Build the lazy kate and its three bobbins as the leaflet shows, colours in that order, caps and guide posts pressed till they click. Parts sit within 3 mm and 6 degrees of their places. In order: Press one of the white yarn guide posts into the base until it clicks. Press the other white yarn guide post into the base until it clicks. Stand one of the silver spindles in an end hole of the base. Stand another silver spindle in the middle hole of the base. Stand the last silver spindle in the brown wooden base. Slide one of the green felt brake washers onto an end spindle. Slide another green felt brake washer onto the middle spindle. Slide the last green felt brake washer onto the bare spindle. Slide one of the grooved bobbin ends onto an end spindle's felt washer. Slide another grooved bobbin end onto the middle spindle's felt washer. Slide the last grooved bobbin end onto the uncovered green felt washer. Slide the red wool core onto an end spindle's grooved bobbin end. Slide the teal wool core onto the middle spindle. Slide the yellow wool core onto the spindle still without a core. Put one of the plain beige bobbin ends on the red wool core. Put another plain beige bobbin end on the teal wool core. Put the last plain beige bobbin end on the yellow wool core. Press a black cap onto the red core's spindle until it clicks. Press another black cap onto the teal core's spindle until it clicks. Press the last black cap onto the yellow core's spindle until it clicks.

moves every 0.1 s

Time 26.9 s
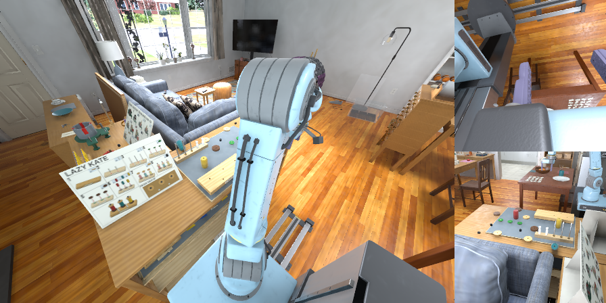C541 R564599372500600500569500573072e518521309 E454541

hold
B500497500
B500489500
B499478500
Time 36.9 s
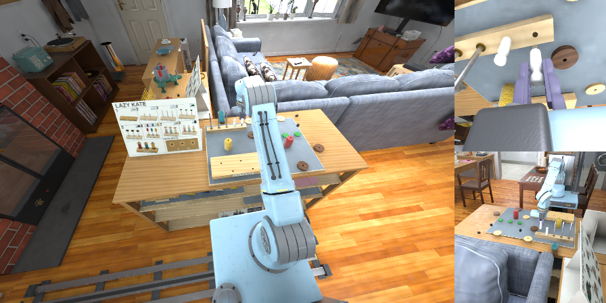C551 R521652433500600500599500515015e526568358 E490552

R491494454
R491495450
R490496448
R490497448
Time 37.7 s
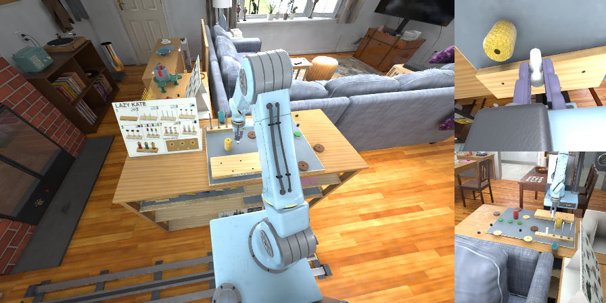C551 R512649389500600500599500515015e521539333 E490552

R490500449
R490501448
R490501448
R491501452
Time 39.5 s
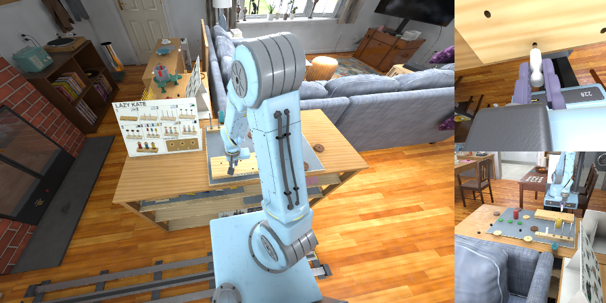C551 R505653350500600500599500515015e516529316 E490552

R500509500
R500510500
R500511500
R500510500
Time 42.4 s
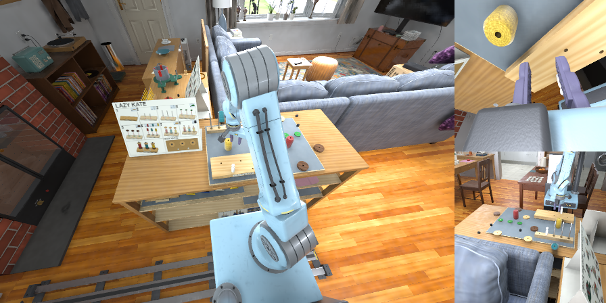C551 R507646385500600500590500457031e511537327 E490552

R503500533500519500500
R502500532500519500500
R502500532500518500500
R502500533501518500500
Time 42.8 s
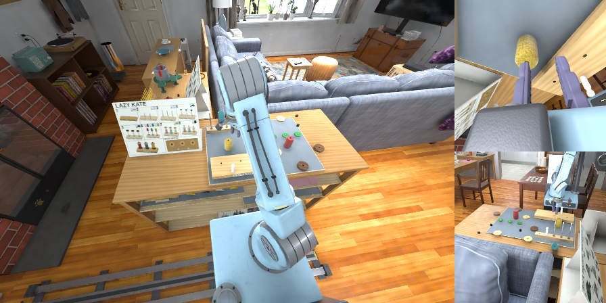C551 R508646399500600499574499433031e508545335 E490552

R502500533501519500500
R503500532500519500500
R503501533500518501500
R503501533501518501500
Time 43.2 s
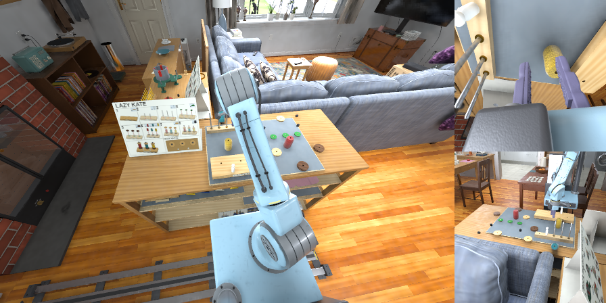C551 R509646413500600500553500415031e507554343 E490552

R502501532501519500500
R502501533500519500500
R503502534500518500500
R504503533501515500500
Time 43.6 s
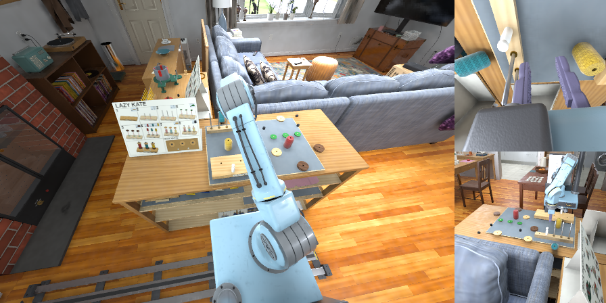C551 R510646427500600500527500404031e507566351 E490552

R502503532501512500500
R502503525500507500500
R501502517500503500500
R500501508
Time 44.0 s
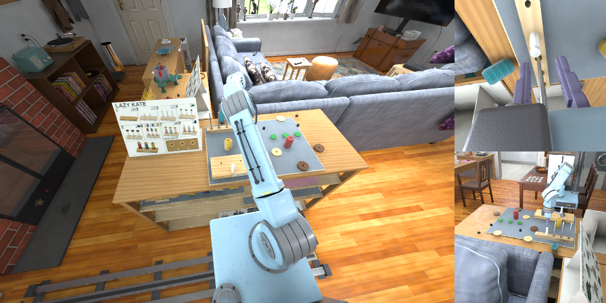C551 R511648438500600500515500401031e510578359 E490552

R500500503
hold
hold
R500504499
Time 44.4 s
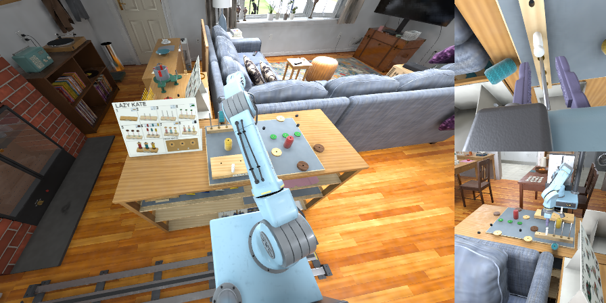C551 R511648439500600500515500401031e511579359 E490552

R501509498
R501516497
R501521498
R500523499
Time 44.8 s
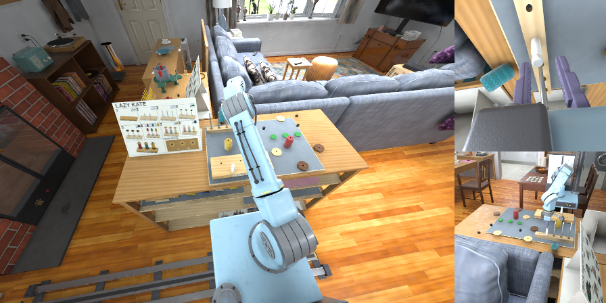C551 R512654438500600500515500401031e510581360 E490552

R500520500
R500516500
R500510500
R500504499
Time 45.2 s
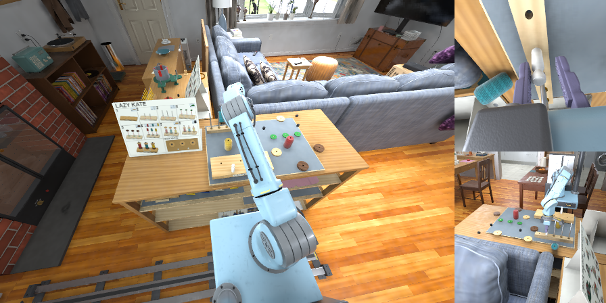C551 R511661438500600500515500401031e509584361 E490552

R500501498
hold
hold
R500500500500500500477
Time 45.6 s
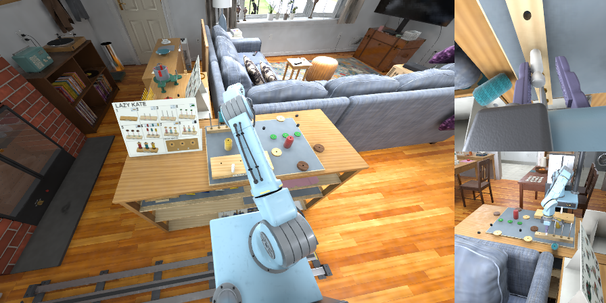C551 R511661438500600500515500401031e509583361 E490552

hold
hold
hold
hold
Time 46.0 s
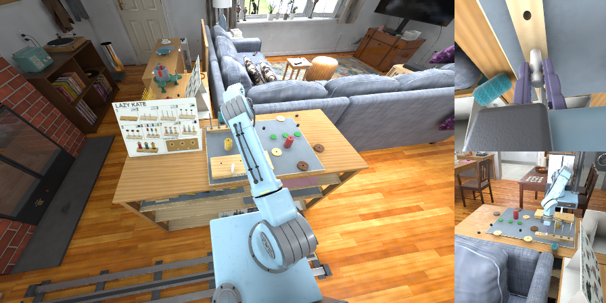C551 R511661438500600500515500401015e509583361 E490552

hold
R501499500
R501494500
R500489499
R500482498
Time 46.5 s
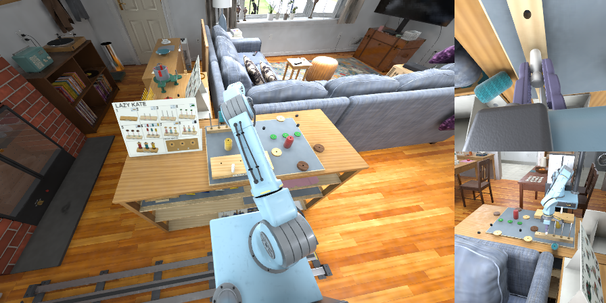C551 R512659438500600500515500401015e509582360 E490552

R501478496500499500500
R504481484500496500500
R506489473500492500500
R506493469500487500500
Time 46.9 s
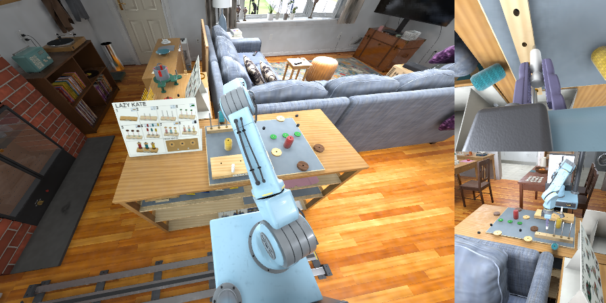C551 R513652431500600501521501402015e509571355 E490552

R507496470499483500500
R507497470499482500500
R507497470499482500500
R506498469500481500500e503476483
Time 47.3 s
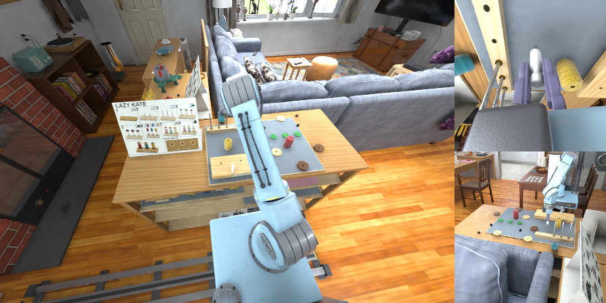C551 R516650418499600500546500411015e510558348 E490552

R507499470500482500500
R506499470499482500500
R507498471499482499500
R507499470500481500500
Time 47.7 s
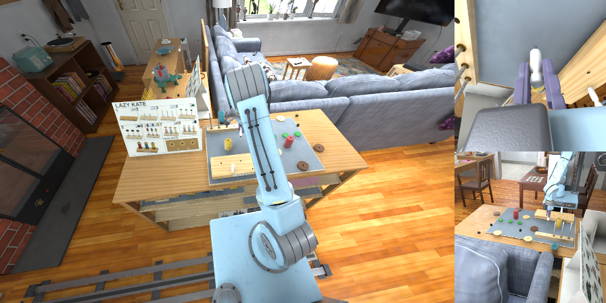C551 R519650405500600500569500427015e513549341 E490552

R507499470500482500500
R508499470500482500500
R507499470500482500500
R507499470500482500500
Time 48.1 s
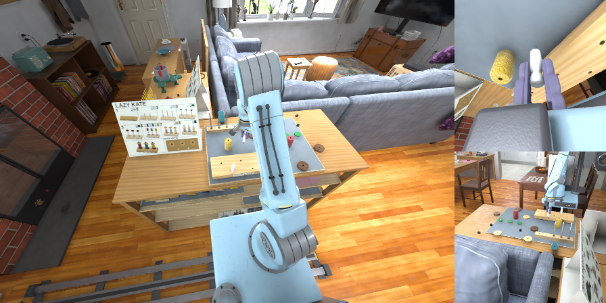C551 R522649392499600500586501449015e518541334 E490552

R507500470500481500500
R507500471499482499500
R506500470499482499500
R506500470500482500500
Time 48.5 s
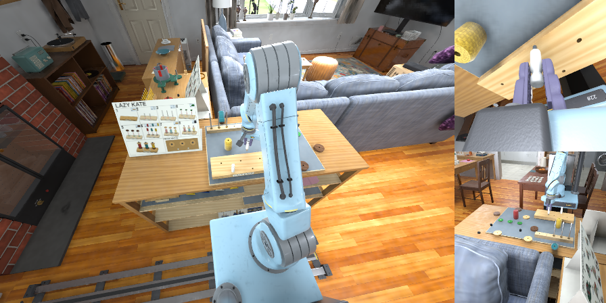C551 R525649379500600500597500475015e523535328 E490552

R507501470500481500500
R507501471500482500500
R507501470500483500500
R507501469499485500500
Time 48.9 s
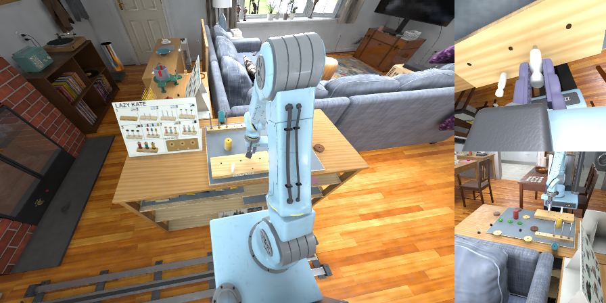C551 R528650366500600500600500502015e528530322 E490552

R506502470499487500500
R506502476500493500500
R504502485500498500500
R502501493
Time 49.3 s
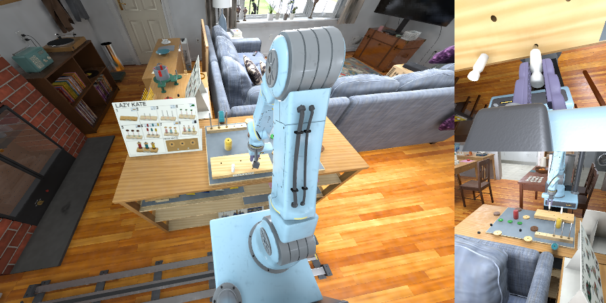C551 R531651356500600500599500514015e531527318 E490552

hold
R500500500
hold
hold
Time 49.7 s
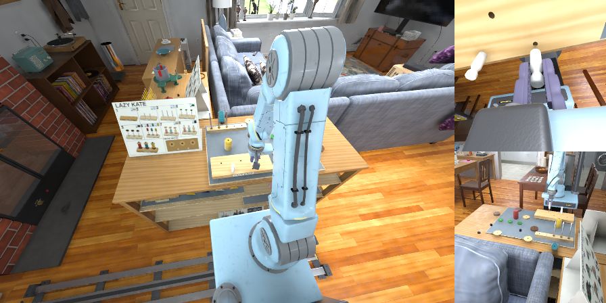C551 R531651355500600500599500514015e531527318 E490552

hold
R500503499500499500500
R501506497
R501508497
R500508499
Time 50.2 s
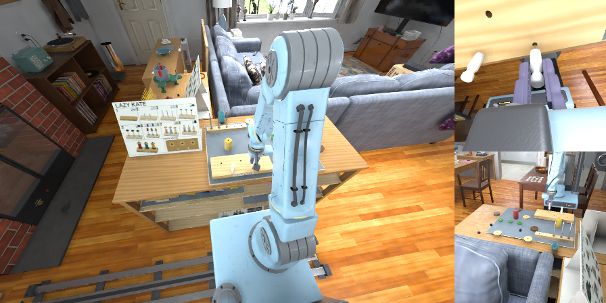C551 R531653354500600500599500515015e531528320 E490552

R500508500
R500508500
R500509500
R500511500
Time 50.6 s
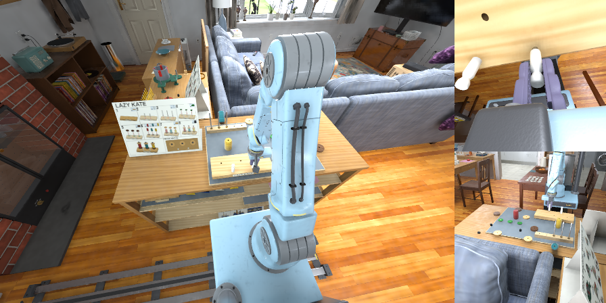C551 R531657354500600499599500515015e531530323 E490552

R500510500
R500508500
R500504500
hold
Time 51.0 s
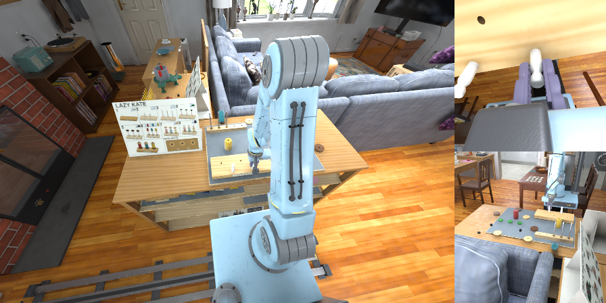C551 R531659354500600500599500515015e531532326 E490552

hold
R500501501
R500500501500500500514
R500499500500500500511
hold
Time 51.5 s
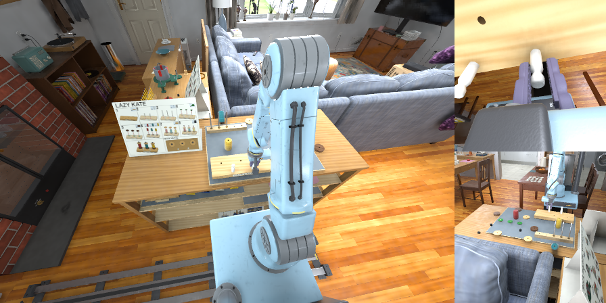C551 R531659354500600500599500515025e531532325 E490552

hold
hold
R499495500
R499489500
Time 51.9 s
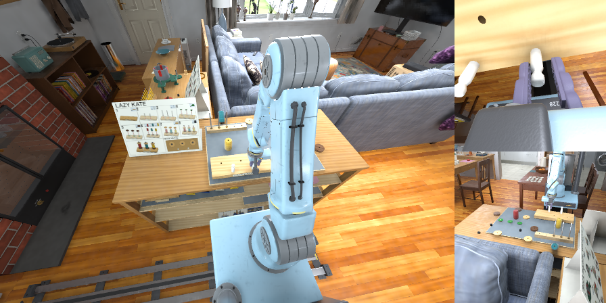C551 R531658354500600500599500515026e531531324 E490552

R499481500
R499475502
R495477511
R490481522500500500497
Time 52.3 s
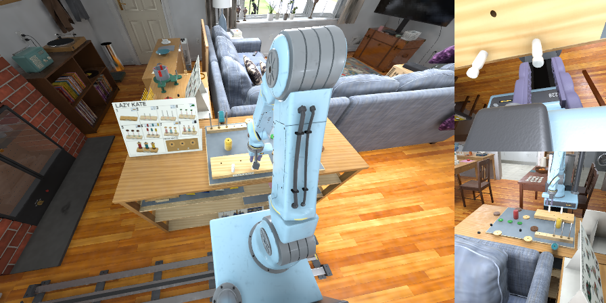C551 R530649356500600500599500515026e531526317 E490552

R485485535
R483486542
R481487547
R480488548
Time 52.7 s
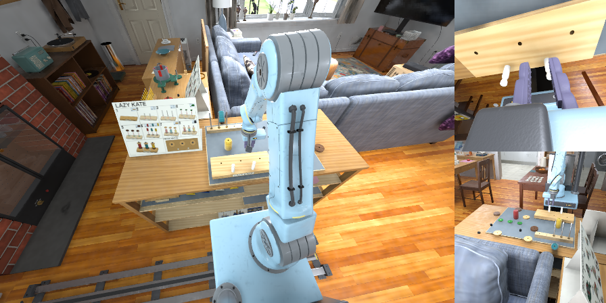C551 R523642373500600500599500515023e527529321 E490552

R480489547
R480490548
R480490548
R480491548
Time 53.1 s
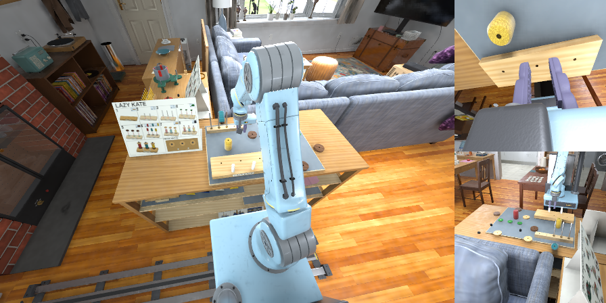C551 R514638394500600499599500515023e522537330 E490552

R481492547
R481493548
R480493548
R480494547
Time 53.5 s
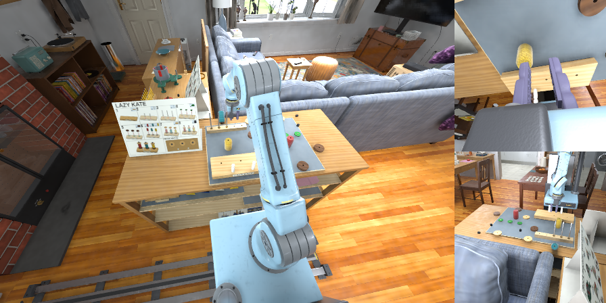C551 R505634415500600499599500515023e518549342 E490552

R482496543
R485499536
R490500526
R494501516
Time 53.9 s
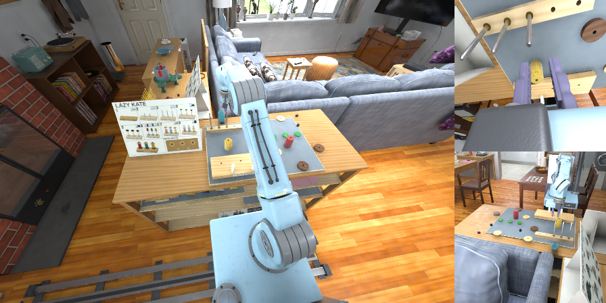C551 R499633430500600499599500515023e515564353 E490552

R497500508
R499500502
hold
hold
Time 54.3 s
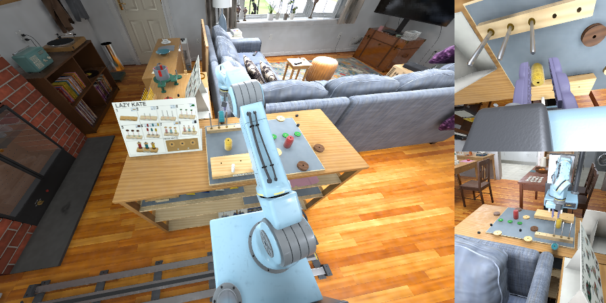C551 R498633432500600500599500515023e515566354 E490552

R499504504
R499510506
R500521505
R500528503
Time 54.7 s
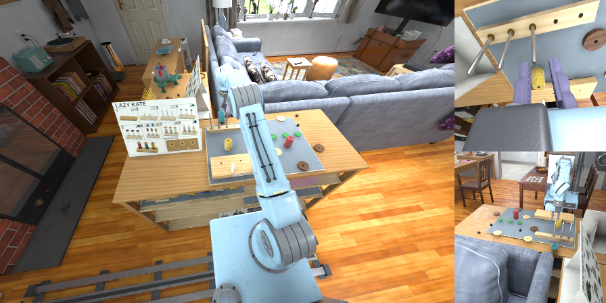C551 R498638434500600500599500515023e514570356 E490552

R500531501
R500529500
R500521500
R500513500
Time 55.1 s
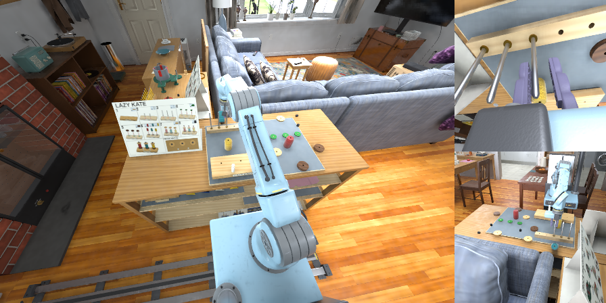C551 R498649434500600500599500515023e514574358 E490552

R501506500
hold
R501500500
R501500500500500500477
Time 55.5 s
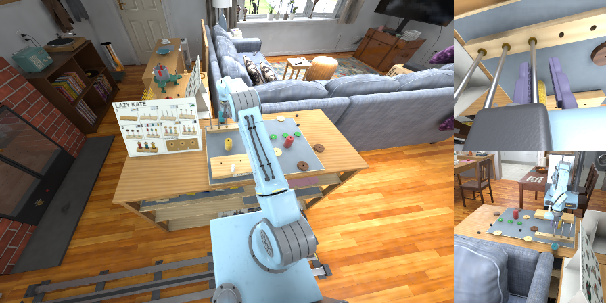C551 R498651434500600500599500515023e514575359 E490552

hold
hold
hold
hold
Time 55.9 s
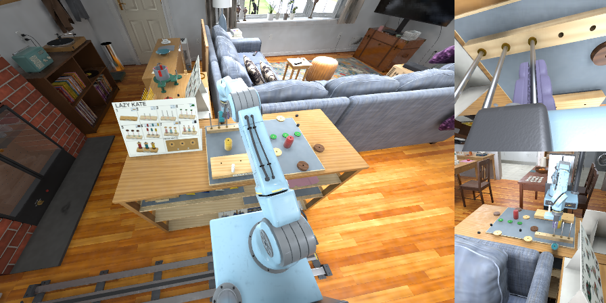C551 R498651434500600500599500515007e514575359 E490552

hold
R500499500
R500495500
R500489500
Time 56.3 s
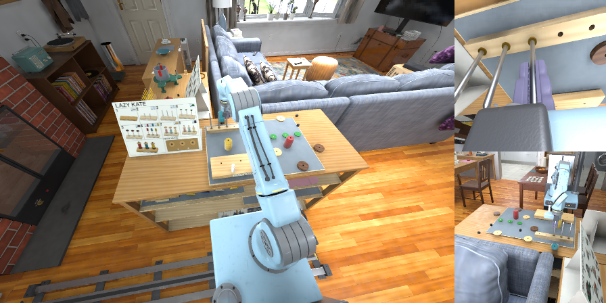C551 R498650434500600500599500515007e514574358 E490552

R500480499
R499472497
R498469485
R497471470
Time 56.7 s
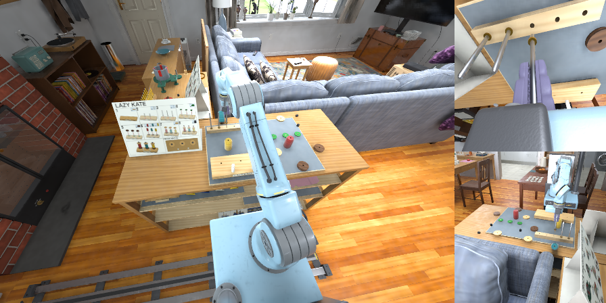C551 R498638430500600500599500515007e514567355 E490552

R496476459
R495482453
R495487451
R495490450e496463463
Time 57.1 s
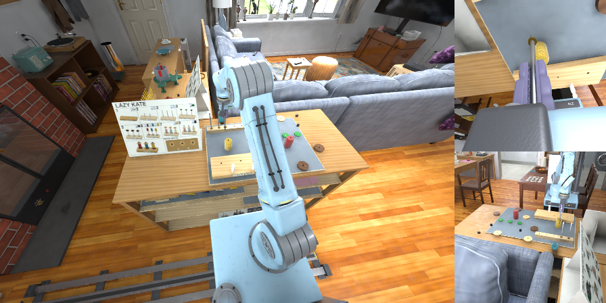C551 R496631410500600500599500515007e514548340 E490552

R495493449e497467463
R494496449
R495499449
R495501449
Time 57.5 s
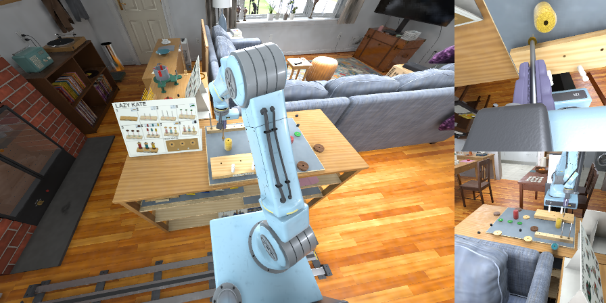C551 R493630388500600500599500515007e514535324 E490552

R495506449
R495511452
R495515459
R496517468
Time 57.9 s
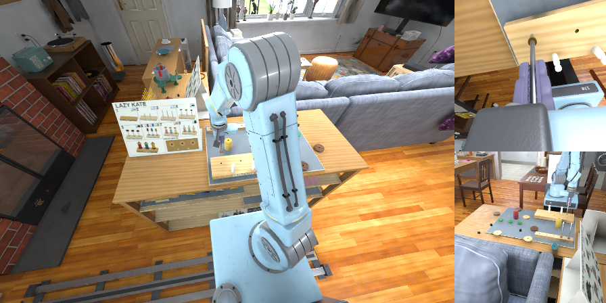C551 R491635368500600500599500515007e514528314 E490552

R498515479
R499510489
R500505496
hold
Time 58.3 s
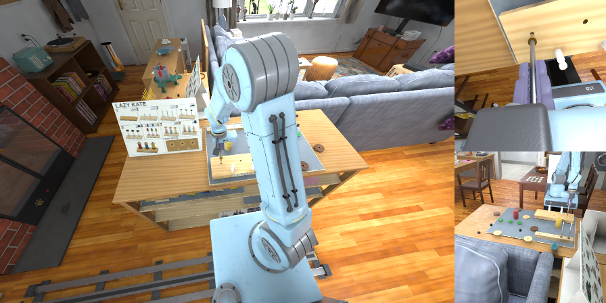C551 R491639364500600500599500515007e513528313 E490552

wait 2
R500503498
R500507497
R500510498
R500510499
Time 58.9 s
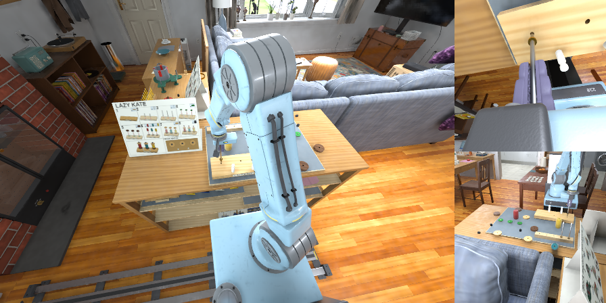C551 R491642363500600500599500515007e512529314 E490552

R500509500
R500508500
R500510500
R500512500
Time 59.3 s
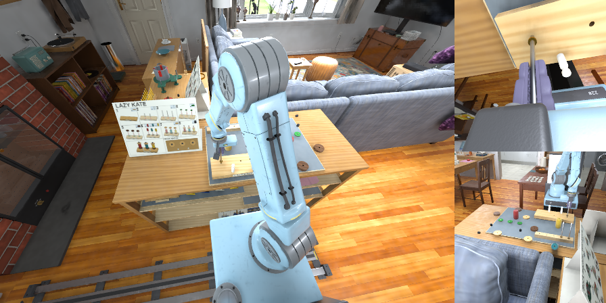C551 R491646363500600499599500515007e511531316 E490552

R500511500
R500508501
R500504501
hold
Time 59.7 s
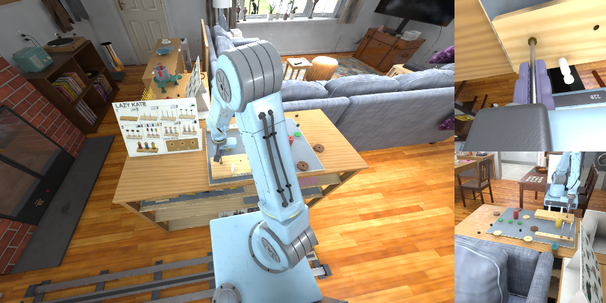C551 R491649363500600499599500515007e510532319 E490552

hold
R500500500
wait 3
R500500500500500500514
R500500500500500500511
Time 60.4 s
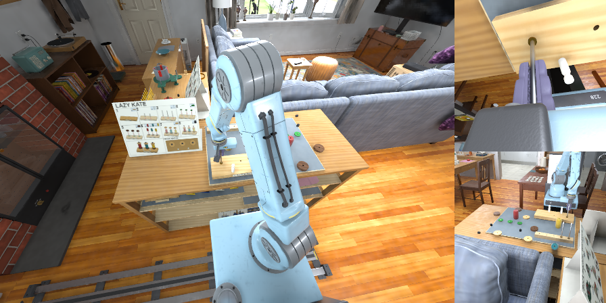C551 R491649363500600500599500515008e510532318 E490552

hold
hold
R499499500
R498495500
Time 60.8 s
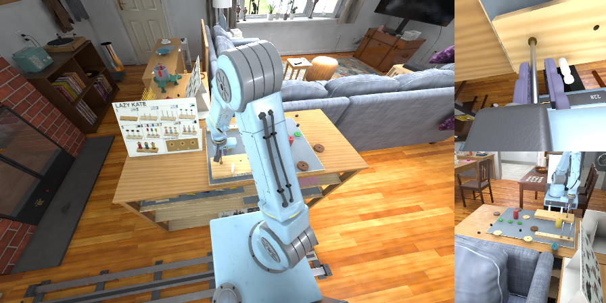C551 R491649363500600500599500515018e510532318 E490552

R498487500
R499475500
R500468501
R500469503
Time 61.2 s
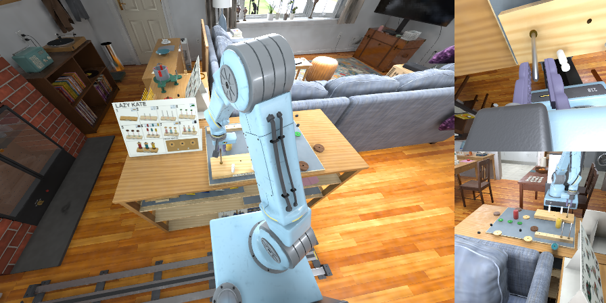C551 R490640363500600500599500515018e512528313 E490552

R499475510500500500505
R498485524
R497492539
R497496548
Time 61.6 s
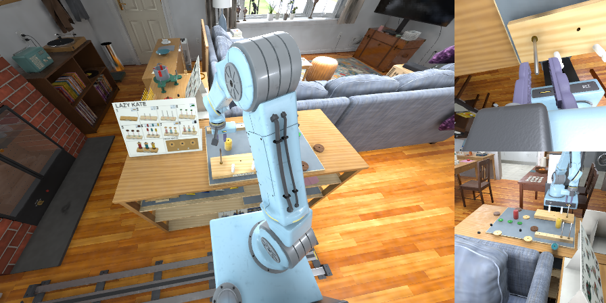C551 R490632373500600500599500515023e513529314 E490552

R496497553
R496499554
R496501553
R497501553
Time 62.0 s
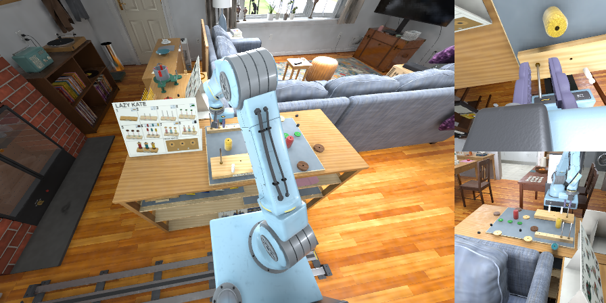C551 R488631396500600499599500515023e510539329 E490552

R496502553
R496503554
R496504552
R497504545
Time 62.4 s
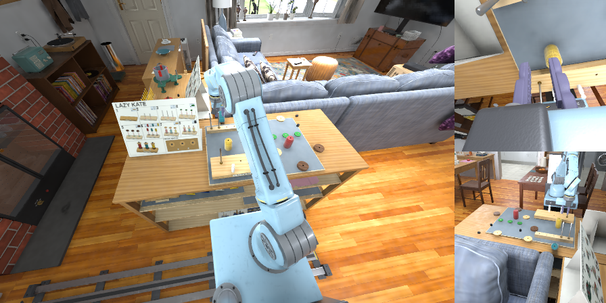C551 R486632419500600499599500515023e509555345 E490552

R497504536
R498504525
R499502514
R499500505
